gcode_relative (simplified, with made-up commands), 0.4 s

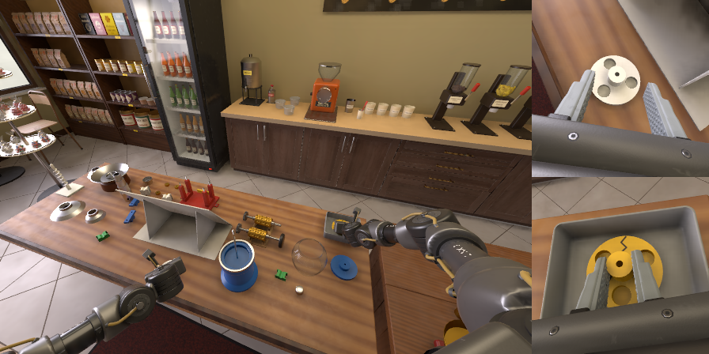R 629 -582 35, 67 -37 -64, -48 -87 0, 26. L 627 187 100, 70 22 -68, 30 -95 0, 56. Base. Camera 133 -28 816, 75 -25 -61, -32 -95 0

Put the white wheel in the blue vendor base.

T1 G91 G1 X0.3 Y-0.2 Z-0.6 A0.0 B0.0 C0.0 S0.0
T2 G91 G1 X9.5 Y3.1 Z-21.2 A0.0 B0.0 C0.0 S47.9
